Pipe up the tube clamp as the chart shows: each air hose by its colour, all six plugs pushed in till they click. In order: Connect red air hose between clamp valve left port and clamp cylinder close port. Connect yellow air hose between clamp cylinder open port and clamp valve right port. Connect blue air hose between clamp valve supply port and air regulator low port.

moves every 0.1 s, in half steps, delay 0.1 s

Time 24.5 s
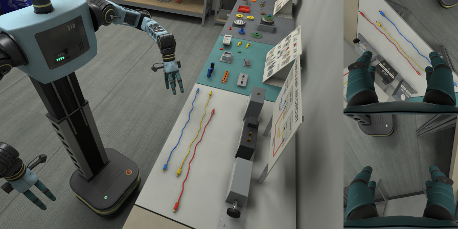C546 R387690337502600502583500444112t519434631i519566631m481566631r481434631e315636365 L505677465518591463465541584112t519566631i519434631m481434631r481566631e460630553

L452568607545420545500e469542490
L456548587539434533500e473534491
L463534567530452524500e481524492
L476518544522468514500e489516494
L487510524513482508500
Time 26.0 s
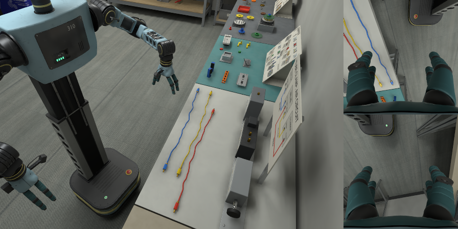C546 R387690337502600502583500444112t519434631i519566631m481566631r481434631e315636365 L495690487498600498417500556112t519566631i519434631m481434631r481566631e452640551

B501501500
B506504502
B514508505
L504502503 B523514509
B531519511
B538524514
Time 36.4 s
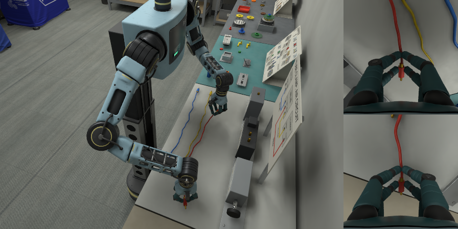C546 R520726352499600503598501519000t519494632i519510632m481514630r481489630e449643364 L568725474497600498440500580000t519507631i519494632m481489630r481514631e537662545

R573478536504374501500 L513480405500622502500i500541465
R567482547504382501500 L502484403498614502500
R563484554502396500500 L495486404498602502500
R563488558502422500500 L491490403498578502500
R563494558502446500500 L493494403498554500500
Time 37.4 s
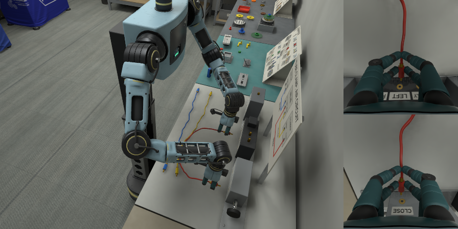C546 R546724367495600501535500594000t519494632i519509632m481514630r481489630e474650362 L571723437495600503536499593000t519507631i519495632m481489630r481514631e555658510

R514510499 L515512497
L508506499
hold
hold
L500498502
L500498502498500500500
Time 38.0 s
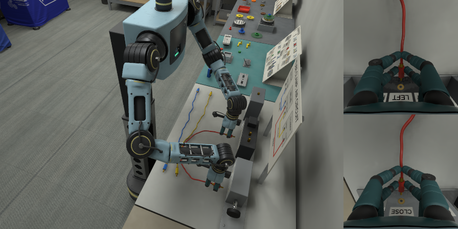C546 R548726366495600501535500594000t519495632i519509632m481514630r481489630e477651364 L574726436496600502535499594000t519507631i519495632m481489630r481514631e555657507

R500498502
hold
hold
R508498499 L508498499500498500500
R517496495500498500500 L517498495
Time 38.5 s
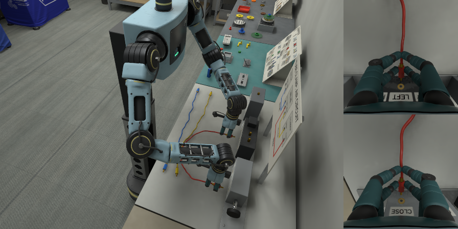C546 R549726366495600501535500594000t519495632i519509632m481514630r481489630e477651364 L574726436496600502535500593000t519507631i519495631m481489630r481514631e555657507

R524496492 L524498490
R524498492 L526500491
R521498494500498500500 L521500494
R517498495 L519498495
R515496495 L517498497
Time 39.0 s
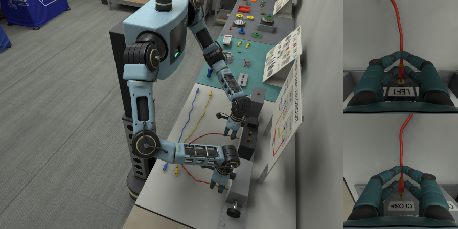C546 R553726364495600502534500594000t519495632i519509632m481514630r481489630e481652364 L579726434495600502535500594000t519507631i519495631m481489630r481514631e556655504

R515498497 L515498497
R517498495498500500500 L515498495
R520498493 L520498493
R524498492 L524498492
R526500491 L526500493
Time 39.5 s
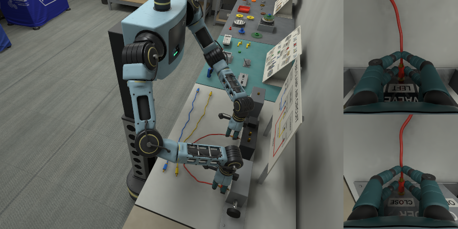C546 R556726364494600501533500594000t519495632i519509632m481514630r481489630e485652365 L581726433495600502535500594000t519507631i519495631m481489630r481514631e557654501

R528500491 L528500493
R532500490 L532500490
R535502488 L535502488
R537502486 L539502487
hold
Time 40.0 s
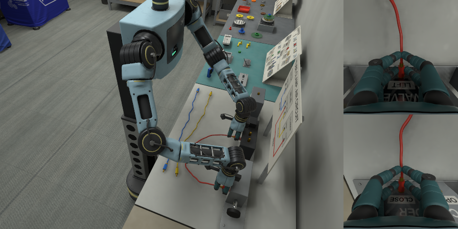C546 R557726363494600502533501594000t519495632i519509632m481514630r481489630e489652366 L583726432495600502535500594000t519507631i519495631m481489630r481514631e558652498

R530502489 L530502491
R521502494 L521500494
R511500498 L511500498
R500498502 L500498502
R491498504 L491498506
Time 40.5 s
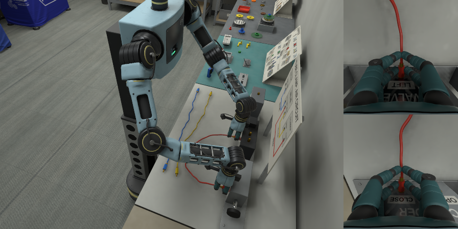C546 R557726363494600501533501594000t519495632i519509632m481514630r481489630e489652366 L583726432495600502535500594000t519507631i519495631m481489630r481514631e558652498

R491498504 L491498506
R493496505
hold
hold
L493496505
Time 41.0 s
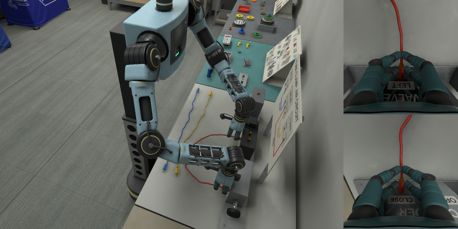C546 R557726363495600501533501594000t519495632i519509632m481514630r481489630e485652365 L583726432495600502535500594000t519507631i519495631m481489630r481514631e558654501

hold
hold
hold
R495498503t500527481i500461471m500463475r500536474 L493498505t500474483i500537470m500536475r500463475
Rt500511491i500478486m500478488r500520488 L495498505t500489492i500519486m500520488r500478488
Rt500492498i500502497m500499498r500499498 Lt500507499i500494498m500499499r500499499
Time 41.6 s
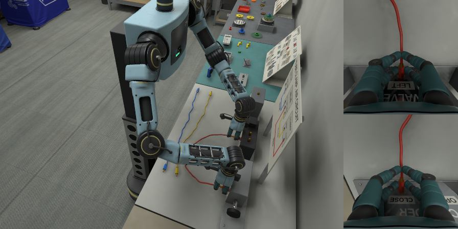C546 R557726363495600501533501594000t519494632i519509632m481514630r481489630e485652365 L583726432496600502535500594000t519507631i519495631m481489630r481514631e557654502

Rt500485500i500511500m500507501r500490501 Lt500513500i500484500m500490501r500507501
Rt500485501i500514501m500508501r500490501 Lt500515501i500483500m500490501r500508500
Rt500489501i500513501m500508501r500490501 Lt500511501i500485501m500490501r500508500
Rt500497500i500505500m500503500r500496500 Lt500504500i500494500m500496500r500503500
R502498502i500501500r500499500 L500496500t500499500i500499500m500499500
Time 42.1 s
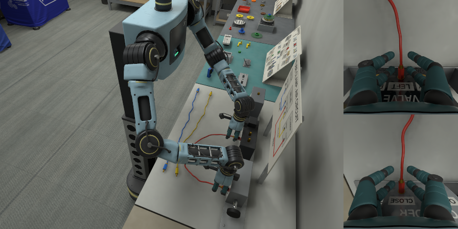C546 R556725363495600501533501594027t519478631i519522631m481522631r481479631e485652365 L582725433496600502535500594028t519522631i519478631m481479631r481522631e557654502

R500494502m500499500r500501500 L498488502m500501500
R495484503i500499500 L493476505r500499500
R491470504 L484454509i500501500
R489456506500502500500 L473436515500498500500
R475446512500510500500 L450438542500490500500
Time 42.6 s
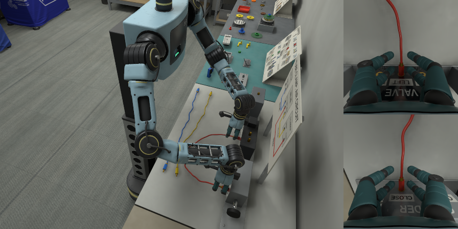C546 R556723363495600501533501594026t519479631i519521631m481521631r481479631e484651364 L581721433496600502535500594026t519520631i519479631m481479631r481521631e558654503

R460444517500522500500 L428454572500478500500
R442454526500544500500e440494493 L429478611502456500500
R428470536500564500500e430500504 L445494636502436500500
R423488543500578500500 L466506654502422500500
R424500549500584500500 L477512660502416500500
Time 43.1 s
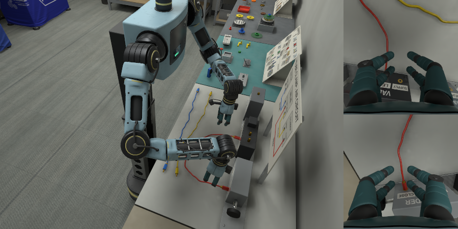C546 R546714368496600502557500582026t519479631i519521631m481521631r481479631e474649362 L569714451496600500509500600025t519520631i519479631m481479631r481521631e553660522

R425508553500586500500 L485516662502414500500
R429512556500588500500 L489516661502412500500
R430516558500588500500 L489518661502412500500
R430518558500588500500 L489518661502412500500
R431522556500586500500e432514563 L489520659502414498500
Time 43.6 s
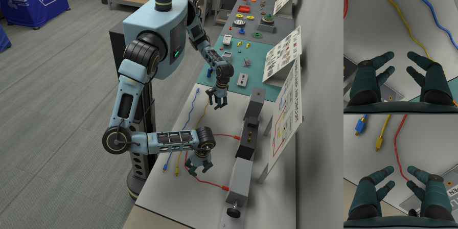C546 R531716378499600504594500534026t519479631i519521631m481521631r481479631e458650367 L566717483497600497449500586025t519520631i519479631m481479631r481521631e540657552

R433524555498584500500 L490522655502416498500
R440528550498580502500 L491524641502422498500
R447528545498570502500 L491522624502430498500
R459524535500554500500 L492520600502448498500
R467520526500536500500 L493518580502464500500
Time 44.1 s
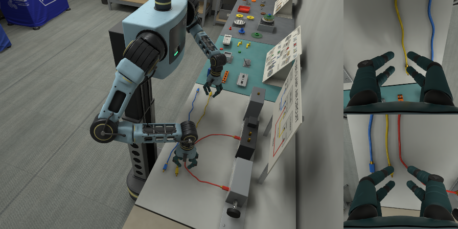C546 R519721389500600503597500477026t519479631i519521631m481521631r481479631e445653380 L564721513499600497411500545025t519520631i519479631m481479631r481521631e528642575

R476514518500520500500 L496514556
R486510512 L497508536502492500500
R493506507 L498504520
hold
L500500502
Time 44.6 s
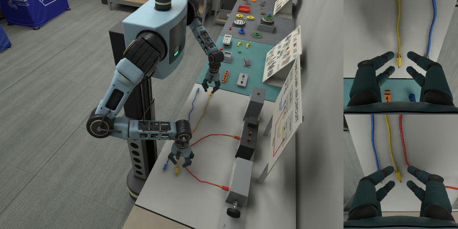C546 R515723392501600503594500465026t519479631i519521631m481521631r481479631e440652386 L563724523499600497406500534025t519520631i519479631m481479631r481521631e526634580

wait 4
R500500498 L498500498
hold
hold
R498500498
hold
hold
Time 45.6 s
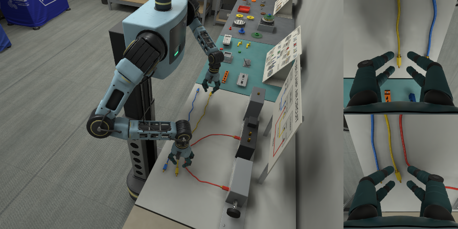C546 R515724392501600503594500466026t519479631i519521631m481521631r481479631e440652386 L563724523499600497406500534025t519520631i519479631m481479631r481521631e526634580

hold
R496506501500490500500 L500504500
R491510502500480500500 L502510498
R487514502500476500500 L502514498498498500500
R487514502500476500500 L503514496
R487514502500478500500 L502514498
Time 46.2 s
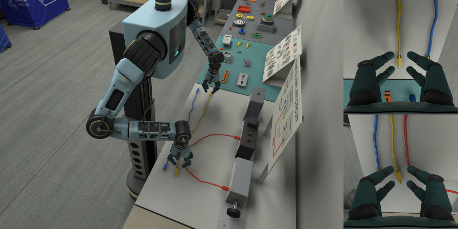C546 R514725392501600503596500474026t519479631i519521631m481521631r481479631e440652384 L564725523499600497406500534025t519520631i519479631m481479631r481521631e525635580

R489516502500478500500 L502516498
R489528502500478500500 L502528498
R491540502500480500500 L502540498
R494546501 L500544498
R496542501 L498540498
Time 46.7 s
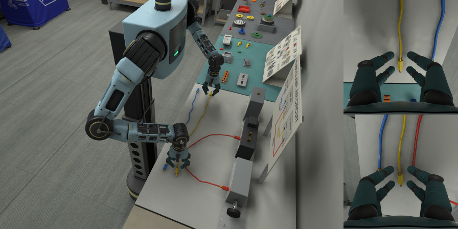C546 R512730393500600503599500489026t519479631i519521631m481521631r481479631e440651382 L564730522499600497406500533025t519520631i519479631m481479631r481521631e525638578

R498530500 L498530498
R498520500 L500520500
R498510500
L500504500
hold
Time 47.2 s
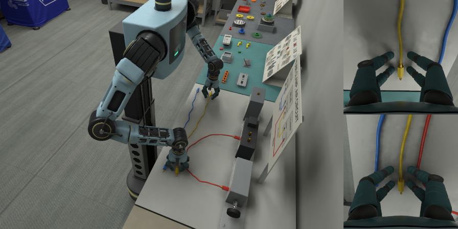C546 R512736393500600503600500492026t519479631i519521631m481521631r481479631e442652383 L565736522499600497406500533025t519520631i519479631m481479631r481521631e524642575

hold
Rt500505500i500495500m500495500r500505500 Lt500496500i500504500m500505500r500496500
hold
Rt500505500i500495500m500495500r500505500 Lt500496500i500504500r500496500
Rt500505500i500495500m500495500r500505500 Lt500496500i500504500m500505500r500496500
Rt500505500i500495500m500495500r500505500 Lt500496500i500504500m500505500r500496500
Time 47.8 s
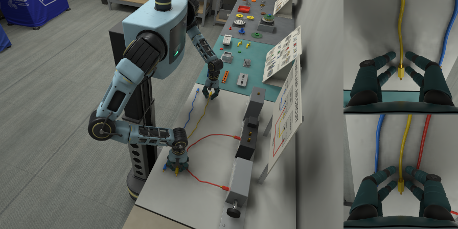C546 R512736393500600503600500492017t519484631i519517631m481517631r481483631e442652383 L565736522499600497406500533018t519516631i519483631m481482631r481517631e524642575

Rt500505500i500495500m500495500r500505500 Lt500496500i500504500m500505500r500496500
Rt500505500i500495500m500499500r500501500 Lt500496500i500504500m500505500r500496500
Rt500505500i500495500r500500499 Lt500496500i500504500m500501500r500501500
Rt500505500i500495500m500500499r500500499 Lt500496500i500504500r500501500
Rt500505500i500495500 Lt500496500i500504500
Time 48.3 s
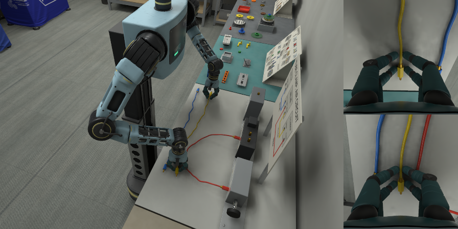C546 R512736393500600502600500492004t519491631i519510631m481515631r481485631e441652383 L565736522499600497406501533006t519510631i519488631m481485632r481515631e524642575

Rt500506500i500494500 Lt500495500i500504500
Rt500507499i500493499 Lt500495500i500504500
Rt500508497i500490496m500492498r500507498 Lt500494500i500501500
Rt500520489i500472484m500475488r500525488 Lt500493500
Rt500529481i500459470m500462476r500538476 Lt500496499i500503499m500502500r500498500
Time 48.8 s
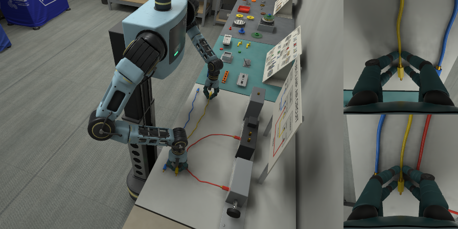C546 R511736393500600503600500492002t519492633i519510633m481514631r481486631e441652383 L565736522499600497406501533002t519507632i519489632m481484632r481516631e524642575

Rt500532477i500456464m500459471r500540471 Lt500487493i500521490m500520492r500481492
Lt500477485i500537477m500535480r500466481
Lt500470478i500545465m500543469r500459470
hold
Li500543466
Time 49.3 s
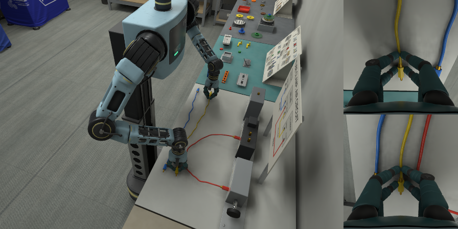C546 R511736393500600503600500492000t519493632i519509632m481513631r481488630e441652383 L565736522499600497406500533000t519506632i519490632m481488631r481513631e524642575

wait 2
R500496500 L498490500
R500488500500498500500 L499476496500502500500
R502472498500490500500 L508454481500510500500
R509460498502478500500 L518438459500526500500
R526450493502458500500 L533430421500552500500
R545446488502438500500 L542430384500576500500
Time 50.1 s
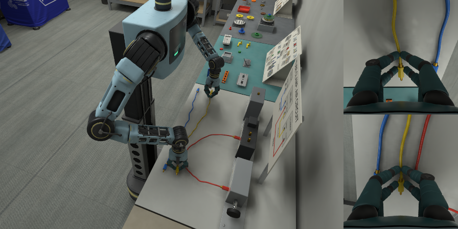C546 R512732393500600503600500496000t519493632i519509632m481513631r481488630e441651381 L566730520499600497408500538000t519505632i519490632m481488631r481513631e526640576

R562446483502424500500 L539440353500594502500
R571452480502416500500 L528452336500600502500
R577458481502416500500 L511464327500604502500
R578462484502416500500 L497472325500604502500
R579464488502416500500 L485478326498604502500
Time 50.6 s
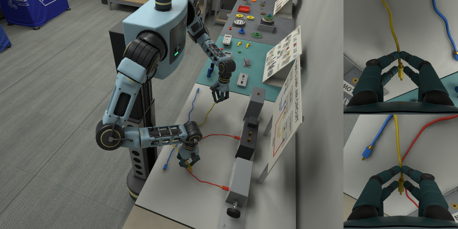C546 R524722390498600503589500546000t519493632i519509632m481513631r481488630e453650370 L572719491496600498447499585000t519504631i519491631m481488631r481513631e540653560

R581468492502416500500 L477484327498602502500
R584472499502422500500 L473488326498594502500
R586480506500432500500 L470490328498584500500
R584496507500448498500 L470494328498564500500t499472480
R578514506500464498500 L474500331498544500500
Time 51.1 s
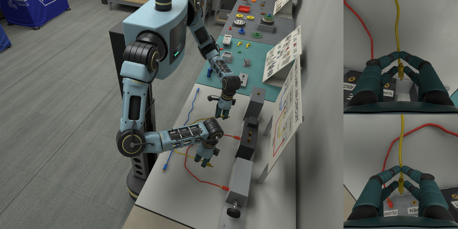C546 R541716388495600503549500587000t519493632i519508632m481513631r481488630e471652366 L569716455495600502516499599000t519504631i519491631m481488631r481513631e553659528

R560534503t500531478 L479514348
R543544500 L487526372
R527544497 L499542414496502499500
R519536495 L513552454
R517524497 L521546484
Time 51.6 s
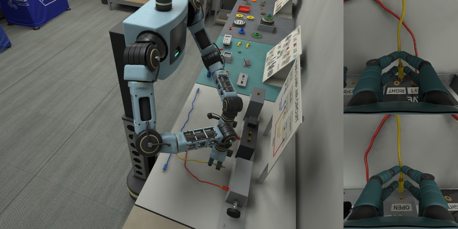C546 R554723388495600502535500594000t519493632i519508632m481513631r481488630e483656370 L565719424495600504535498594000t519504631i519492631m481488631r481513631e553655497

R514512499 L521534496
L514518499
R502500500 L506508501
hold
hold
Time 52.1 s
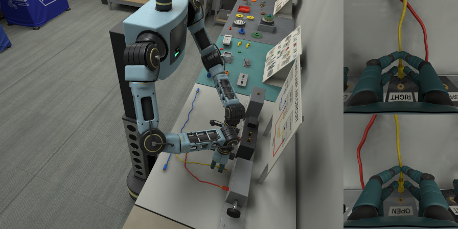C546 R557726388496600502535499594000t519493632i519508632m481513631r481488630e485656371 L569726422495600502535499594000t519504631i519492631m481488631r481513631e552653492

hold
hold
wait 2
R499498506 L499498504
hold
hold
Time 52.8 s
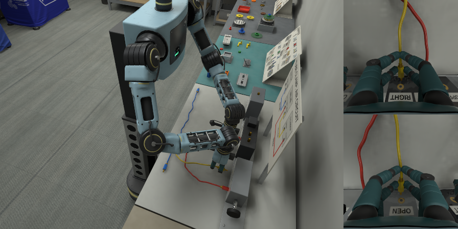C546 R556726387496600502535499594000t519493632i519508632m481513631r481488630e485656371 L569726422496600502535500594000t519504631i519492631m481488631r481513631e552653493

hold
hold
hold
Le510494500
Le518488499
R502498502500498500500 L502498502
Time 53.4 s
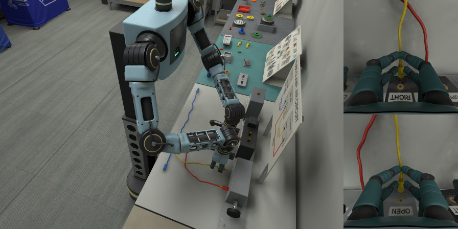C546 R556726388496600502535499594000t519493632i519508632m481513631r481488630e485656371 L569726422496600502535500594000t519504631i519492631m481488631r481513631e552653493

R511498498500496500500 L510498500500502500500e520482491
R519498495 L519498497500506502500
R524498492500496500500 L523498494
R524498492 L524498492
R521500494 L520498493500502500500
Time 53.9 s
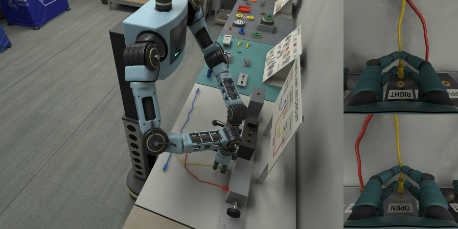C546 R560726387496600502533499594000t519493632i519508632m481513631r481488630e488656371 L572726421495600502537500593000t519504631i519492631m481488631r481513631e556650492

R519498497 L517498495
R515498497 L517498497
R515498497 L517498497
R519498495 L517498497
R523500496 L521500496
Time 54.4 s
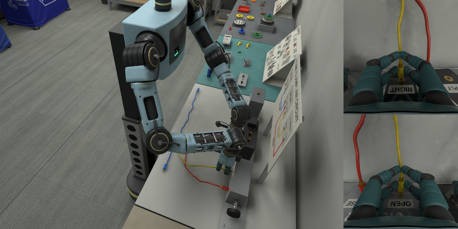C546 R563726385495600502532499595000t519494632i519508632m481513631r481488630e491656372 L575726419495600502538500592000t519504631i519492631m481488631r481513631e556648488

R526500493 L525500496
R526500493 L527502495
R530500491 L528502493
R534502490 L532502492
R539502489 L536502490
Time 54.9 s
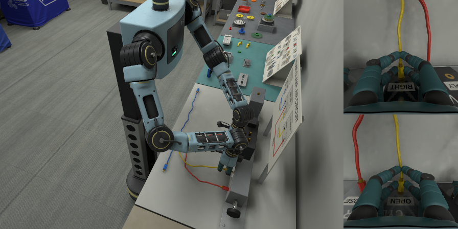C546 R564726385495600502532499595000t519494632i519508632m481513631r481488630e494656373 L577726419494600502538500592000t519504631i519492631m481488631r481513631e556645484

R541502487 L538504491
hold
R530502491 L528504493
R521502496 L519502497
R510500500498500498500 L508502501
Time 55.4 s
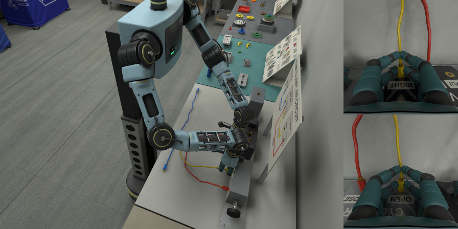C546 R565726384495600502532499595000t519494632i519508632m481513631r481488630e497655374 L578726418494600502538500592000t519504631i519492631m481488631r481513631e555643480

R499498504 L497500506
R493498507 L490500508
R493498507
hold
hold
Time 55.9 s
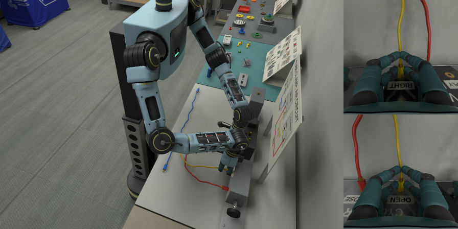C546 R565726384495600502532500595000t519494632i519508632m481513630r481488630e493656372 L578726418495600502538500592000t519504631i519492631m481488631r481513631e556647487

hold
R497498506t500529480i500459467m500462473r500538473 Lt499473481i500539469m500539471r500461472
R497498506t500518488i500472480m500473484r500526484 Lt499485489i500527482m500528483r500472484
R497498506t500498497i500496495m500494497r500505497 Lt499505498i500503496m500506496r500494497
Rt500487499i500511499m500507500r500492500 L495498505t499516500i500488500m500492500r500507500
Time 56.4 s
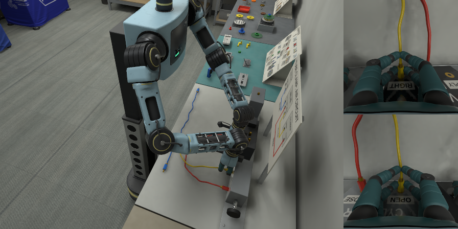C546 R565726384496600502532500595000t519493631i519509632m481513631r481488630e492656372 L578726419495600502538500592000t519505631i519492631m481488631r481513631e556647487

Rt500486500i500513500m500509501r500491501 L495498505t499516500i500485500m500491500r500509500
R497498504t500486501i500514501m500509501r500491501 Lt500515501i500483501m500491500r500509500
Rt500495501i500507501m500505501r500495501 Lt500505501i500492501m500495501r500505501
Ri500502500m500501500r500499500 L500498502i500498500m500499500r500501500
R498494502 L497488504t500498500e509496506
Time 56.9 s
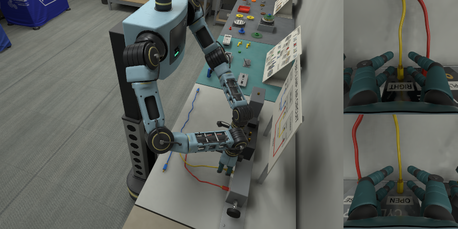C546 R564726385496600502532500595028t519478631i519522631m481521631r481478631e492656372 L577726419495600502538500593029t518522631i519478631m481478631r481522631e556647487

R495484503t500501500 L493474505r500499500e516498515
R491468504 L482450511i500501500
R486452508 L466434518
R469442513500508500500 L442438550500492500500
R450442519500518500500 L421456587500482500500
